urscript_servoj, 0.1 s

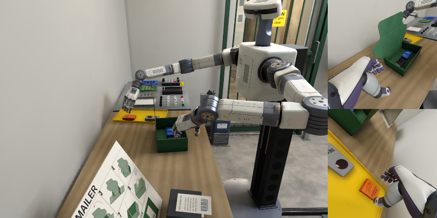R joints 73 28 -73 40 104 -55 -82, 760 -235 930, 33 -9 -94, 25 97 0, 63, tips 15 8 125, 21 85 126, 4 86 126, -12 86 122, -27 88 110. L joints 66 79 -70 107 112 -52 -4, 486 291 1033, -20 -37 -91, -87 49 -1, 54, tips 15 -12 124, 21 -82 126, 4 -82 126, -13 -82 121, -28 -84 109. Torso joints 743. Base. Camera 660 1113 1528, -8 -91 -42, -99 10 -3
servoj([1.2700, 0.4811, -1.2693, 0.7038, 1.8197, -0.9525, -1.4367]) # right
rq_move(88) # right
set_thumb([0.015, 0.008, 0.125]) # right
set_index([0.021, 0.085, 0.126]) # right
set_middle([0.004, 0.086, 0.126]) # right
set_ring([-0.012, 0.086, 0.122]) # right
set_little([-0.027, 0.088, 0.110]) # right
servoj([1.1532, 1.3811, -1.2207, 1.8723, 1.9509, -0.9042, -0.0641]) # left
rq_move(111) # left
set_thumb([0.015, -0.012, 0.124]) # left
set_index([0.021, -0.082, 0.126]) # left
set_middle([0.004, -0.082, 0.126]) # left
set_ring([-0.013, -0.082, 0.121]) # left
set_little([-0.028, -0.084, 0.109]) # left
set_torso([0.743])
set_base([0.000, 0.000, 0.0000])

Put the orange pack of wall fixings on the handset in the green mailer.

servoj([1.2532, 0.4609, -1.2572, 0.6574, 1.8255, -0.9462, -1.4769]) # right
rq_move(87) # right
set_little([-0.027, 0.087, 0.110]) # right
servoj([1.1533, 1.3805, -1.2205, 1.8714, 1.9510, -0.9046, -0.0640]) # left
rq_move(110) # left
set_thumb([0.015, -0.012, 0.125]) # left
set_little([-0.028, -0.083, 0.109]) # left
